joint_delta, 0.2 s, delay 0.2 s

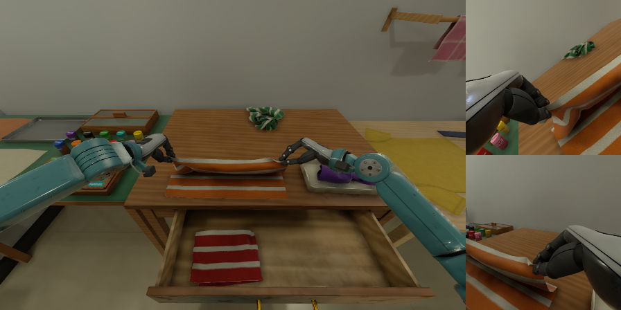R joints 36 43 -24 102 77 -42 20, 576 -165 926, 11 74 -66, 95 13 30, 0, tips 15 39 126, 22 50 126, 6 51 125. L joints 59 55 -55 117 32 -53 57, 582 200 928, 32 -22 -92, -93 13 -35, 0, tips 11 -42 124, 21 -47 125, 4 -51 127. Torso joints 248. Base. Head 0 42. Camera 176 0 1309, 74 0 -67, 0 -100 0

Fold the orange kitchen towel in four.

R399519517551491572458500t504534483i496479489m499490494 L393530512555366544575501t507472486i498518491m501514492 B500500500
